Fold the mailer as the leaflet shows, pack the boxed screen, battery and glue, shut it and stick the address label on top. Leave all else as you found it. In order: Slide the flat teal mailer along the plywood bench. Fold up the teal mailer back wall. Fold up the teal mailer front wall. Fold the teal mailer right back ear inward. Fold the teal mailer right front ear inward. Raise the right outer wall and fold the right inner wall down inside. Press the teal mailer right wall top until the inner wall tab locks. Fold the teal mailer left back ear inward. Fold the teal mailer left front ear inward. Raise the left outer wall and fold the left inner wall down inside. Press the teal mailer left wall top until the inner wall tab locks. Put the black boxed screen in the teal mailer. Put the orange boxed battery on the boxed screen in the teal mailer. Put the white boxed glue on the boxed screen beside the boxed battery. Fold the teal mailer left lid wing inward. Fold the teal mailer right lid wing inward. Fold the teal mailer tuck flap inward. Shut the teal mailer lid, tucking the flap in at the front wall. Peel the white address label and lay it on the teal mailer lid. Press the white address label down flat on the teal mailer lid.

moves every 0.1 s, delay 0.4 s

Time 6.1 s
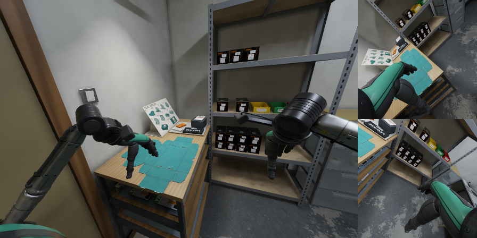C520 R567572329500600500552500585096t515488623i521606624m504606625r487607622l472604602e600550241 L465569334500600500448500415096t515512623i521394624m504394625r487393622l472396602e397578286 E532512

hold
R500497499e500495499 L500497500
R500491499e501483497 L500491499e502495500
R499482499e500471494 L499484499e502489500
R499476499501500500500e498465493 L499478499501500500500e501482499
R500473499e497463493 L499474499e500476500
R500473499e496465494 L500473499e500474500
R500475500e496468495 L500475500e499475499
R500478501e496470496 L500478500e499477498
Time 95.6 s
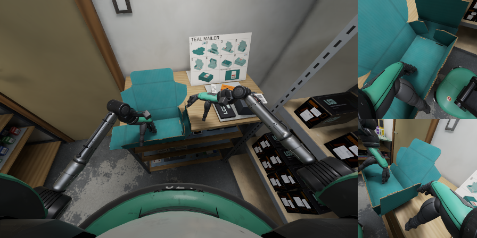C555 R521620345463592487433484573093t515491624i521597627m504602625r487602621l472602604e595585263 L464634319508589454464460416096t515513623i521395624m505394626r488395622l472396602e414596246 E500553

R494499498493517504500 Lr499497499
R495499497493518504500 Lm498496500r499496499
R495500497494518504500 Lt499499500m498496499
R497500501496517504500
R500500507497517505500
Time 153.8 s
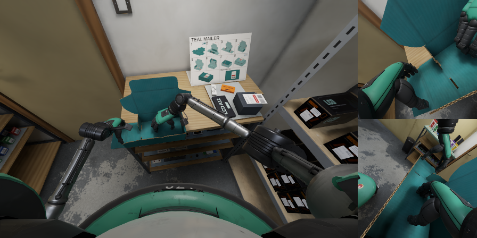C555 R481644334501600501402501482066t515507625i521590625m504587625r488591622l473593608e563582284 L429636323500600500521500402083t515502624i521404625m504404625r487404622l473405607e417597216 E500553

L511504533499502500500
L514504534499506500500
L523504531500510500500
L533505524500512500500
L537505515500509500500t502499500
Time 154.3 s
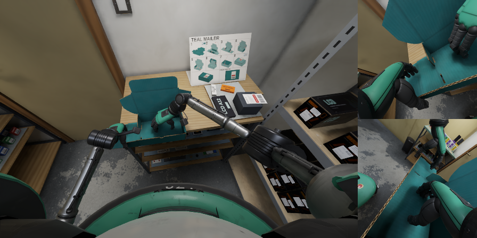C555 R481644335501600501402501482066t515507625i521590625m504588625r488591622l473593608e562582285 L435636319499600500534501406083t515502624i521404625m504404625r487404622l473405607e425599213 E500553

L537505508
L532505502
L526503499
L515502499e501501501
L506502500e493499503
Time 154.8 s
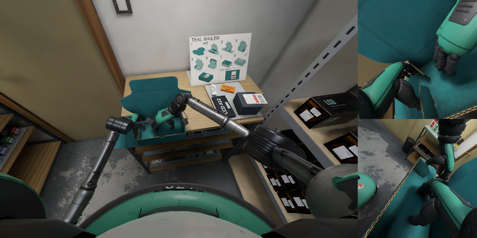C555 R481644335501600501402501482066t515507625i521590625m504587625r488591622l473593608e562582285 L449637333499600500519500402084t514503624i520404625m504404625r487404622l473405607e428602228 E500553

Lt502501500e493499502
hold
hold
L499500501
L488500502
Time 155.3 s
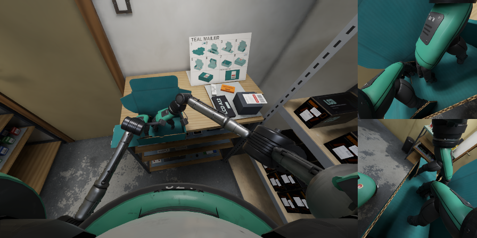C555 R481644335501600501402501482067t515506625i521590625m504587625r488591622l473593608e562582285 L459639333499600500518500402082t515501624i521404625m504404626r487404622l473405607e432603230 E500553

L474499502t500501500
L466498499t499501500m500499499
L465497496
L464491494t499500500
L464485493t499500500m500501500
